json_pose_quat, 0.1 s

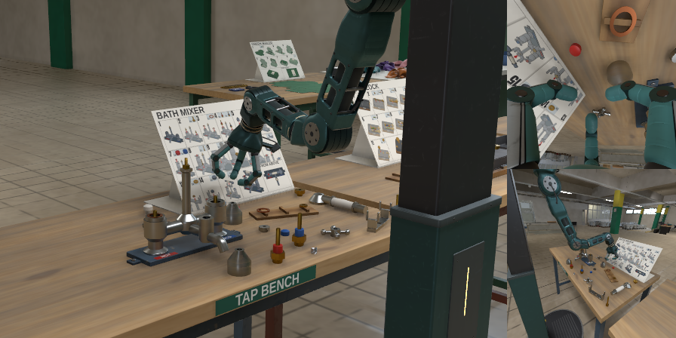R 555 -53 955, 19 29 -94, -64 76 10, 44, tips 0 -30 136, 26 15 136, -26 15 137. Base. Camera -868 1291 1465, 69 -69 -24, -71 -71 1
{"arm": {"position": [0.555, -0.053, 0.955], "rotation": [0.138, -0.332, 0.927, 0.104], "gripper": 0.044, "thumb": [0.000, -0.030, 0.136], "index": [0.026, 0.015, 0.136], "middle": [-0.026, 0.015, 0.137]}, "base": [0.000, 0.000, 0.000]}

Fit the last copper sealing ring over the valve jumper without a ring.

{"arm": {"position": [0.525, -0.088, 0.921], "rotation": [0.125, -0.322, 0.932, 0.110], "thumb": [0.000, -0.031, 0.136]}}
